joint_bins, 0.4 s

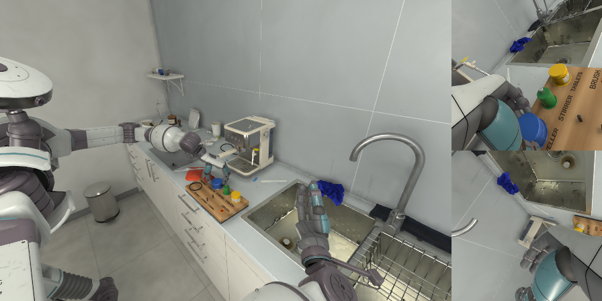R joints 115 91 -111 89 25 54 -117, 682 -590 325, 52 48 70, 47 53 -71, 36, tips 21 30 153, 34 86 155, 9 86 155. L joints 95 30 -82 104 52 -64 42, 721 -72 69, 0 0 -100, -81 58 0, 50, tips 22 -22 153, 34 -92 155, 9 -93 154. Torso joints 488. Base. Camera 217 -811 696, 55 71 -45, 77 -63 -5

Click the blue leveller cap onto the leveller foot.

128 127 128 127 128 128 128 77 128 128 128 128 128 128 128 128 128 125 128 127 126 125 131 127 73 129 123 125 127 132 126 127 132 126 128 128 128 128
